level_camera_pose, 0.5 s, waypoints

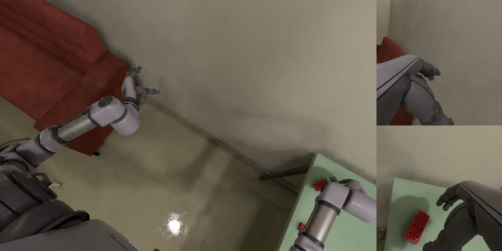R 605 764 17, 0 100 0, 93 0 37, 74, tips 15 2 124, 25 91 125, 5 91 125, -11 40 66, -27 38 59. L -163 586 419, 51 56 66, 65 25 -72, 96, tips 15 12 123, 26 -106 124, 5 -106 125, -16 -106 122, -40 -102 103. Base. Camera 832, 0 93 36, 100 0 0
R651691254500600500593500537074t500500500i500500500m500500500r500500500l500500500 L459646355551556566565525428096t500500500i500500500m500500500r500500500l500500500 B500500500

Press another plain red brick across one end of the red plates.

R649700259500600500593500536075r500500499l500500499
